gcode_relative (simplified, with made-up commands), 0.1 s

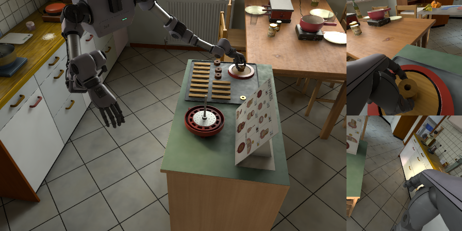R 592 -425 1182, 0 0 -100, 100 0 0, 96, tips 15 -12 123, 26 105 124, 5 106 125, -16 106 122, -40 102 103. L 513 684 837, 47 -10 -88, -11 -99 6, 20, tips 14 -22 124, 22 -69 125, 5 -44 65, -12 -41 57, -27 -38 53. Base. Camera 1364 -830 1929, -53 51 -67, 71 70 -3

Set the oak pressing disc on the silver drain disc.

T2 G91 G1 X0.0 Y0.0 Z0.0 A0.0 B0.0 C0.0 S5.0
T2 M100 (middle) 0.0 -1.0 -0.6
T2 M100 (ring) -0.2 -1.2 -1.4
T2 M100 (little) -0.3 -1.1 -1.5
